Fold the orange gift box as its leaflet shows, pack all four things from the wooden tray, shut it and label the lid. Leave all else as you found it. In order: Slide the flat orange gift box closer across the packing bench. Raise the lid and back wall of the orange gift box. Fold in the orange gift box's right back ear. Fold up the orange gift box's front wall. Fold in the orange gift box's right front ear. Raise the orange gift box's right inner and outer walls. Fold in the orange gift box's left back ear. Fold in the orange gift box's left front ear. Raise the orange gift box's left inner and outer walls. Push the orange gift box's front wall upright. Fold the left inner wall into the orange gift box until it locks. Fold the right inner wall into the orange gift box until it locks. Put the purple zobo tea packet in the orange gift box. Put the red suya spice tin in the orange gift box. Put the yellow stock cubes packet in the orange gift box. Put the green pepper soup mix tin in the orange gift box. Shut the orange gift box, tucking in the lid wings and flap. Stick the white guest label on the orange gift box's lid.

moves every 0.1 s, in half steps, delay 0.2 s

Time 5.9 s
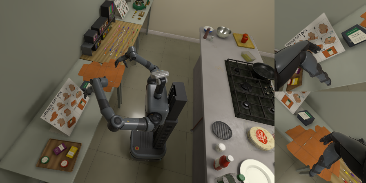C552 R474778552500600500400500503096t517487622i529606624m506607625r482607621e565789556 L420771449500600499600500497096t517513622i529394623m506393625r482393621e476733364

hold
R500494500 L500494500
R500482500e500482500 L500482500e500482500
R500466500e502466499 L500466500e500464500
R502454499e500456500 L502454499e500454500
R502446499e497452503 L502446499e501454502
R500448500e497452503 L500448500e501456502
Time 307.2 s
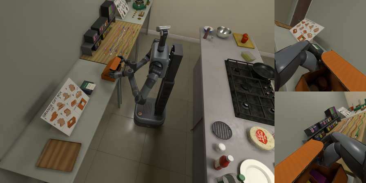C552 R457794595406533497491483598041t517519623i527579624m506573625r485569621e557808637 L445795543419533548555517582000t517464624i524447625m506449622r488454620e524792457

hold
hold
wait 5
R503500500
R521502498
R541506496
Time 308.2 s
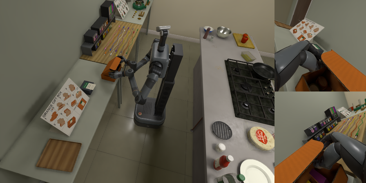C552 R457794595406533497491483598052t517513623i527581624m506581625r484581621e557808637 L445795543419533548555517582000t517464624i524447625m506448623r487454620e525792457

R550508500 L501502502504494499500e510518515
R549508508 L501502502509488498500e523536533
R543506526 L501502502512486495500e529544541
R535502544 L501502502512484495500e530542545
R523490546503498503500 L501502502513484497500
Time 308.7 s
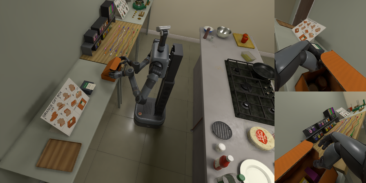C552 R467796595406533497491483598052t517513623i527581624m506581625r484581621e565808639 L445795543417532546552513584000t517464624i524447625m506448623r487454620e527796461

R511476538505494503500 L501502502513484497500
R491456526512490505500 L501502502513484497500e515526542
R476436518518486509500e479470544 L500502503512486498500e526530549
R465418514519482510500e468464548 L498502501507490499500t500489496i499507497m500501499r500502499
R457408511522478510500e463460549 L500500500
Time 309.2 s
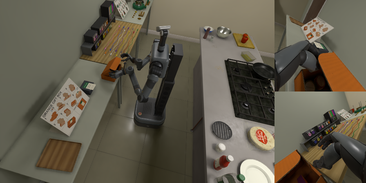C552 R471791605405531494487478597052t517513623i527581624m506581625r484581621e572801651 L445795543412530537539501592000t516463624i524448625m506447624r487453621e532804472

R446414496521474509500e454462539
R439428478518472503500e445468528
R434442456519466494500e436470517
R434456438521460488500e428470511 L500500500
R439472418527454480500e420460510 Lt501489497i500505499
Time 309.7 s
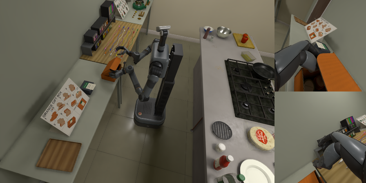C552 R459769604406527479469459586052t517513623i527581624m506581625r484581621e560792662 L445795544411529534535498594000t516464623i524449624m506447623r487452621e534807476

R446486405534448469500e410446508
R457494403537450463500e405436502 Li500506498r500503498
R468500409537456461500e401430495
R481512422541466452500
R496522433547476442500 Lt502489496
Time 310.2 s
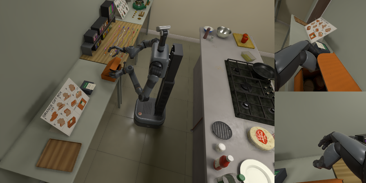C552 R444762581430555454429452551052t517513623i527581624m506581625r484581621e537779664 L445795544410529534535498594000t516464624i524449625m506447623r487452621e534807476

R511532441554484436500
R520538446557490434500
R521536453553492439500
R520528462544494450500
R513516478525498471500
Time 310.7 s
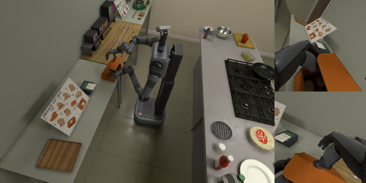C552 R445771565480596478403484518052t517513623i527581624m506581625r484581621e509760651 L445795544410529534535498594000t516464623i524449625m506447623r487452621e534807476

R505506493
hold
hold
R503512503499502496500
R505524503499502493500e504506505
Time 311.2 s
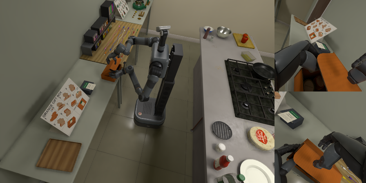C552 R449775560504600499401504515052t517513623i527581624m506581625r484581621e500754639 L445795543410529534535498594000t516464623i524449625m506447623r487452621e534807476

R508528504496504493500e506508508
R508526506496504493500
R505516503
R501506502
hold
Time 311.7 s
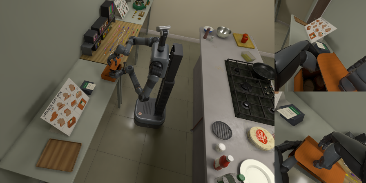C552 R450780561510599497402510517052t517513623i527581624m506581625r484581621e502756641 L445795544411529534535498594000t516464623i524449625m506447623r487452621e534806476

Rt500499500
Lt501491498i500504499r500502499
Lt500497499i500501499m500501500r500501500
Lt500501500i500499500m500499500r500499500
Lt500501500m500498500r500498500
Rt500499501 Lt500502500i500498500m500497500r500497500
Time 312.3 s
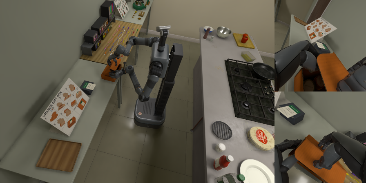C552 R451781561510599497402511517052t517513623i527581624m506581625r484581621e502757641 L445795543411529534535498594000t516465624i524449625m506447623r487452621e534806476

Lt500502500i500497500m500497500r500497500
Lt500505500i501492500m500494500r499493500
Lt500510500i501486501m500489501r499488500
Lt501514500i501486500m500487501r499483501
Lt501517500i502483500m500486501r498483501
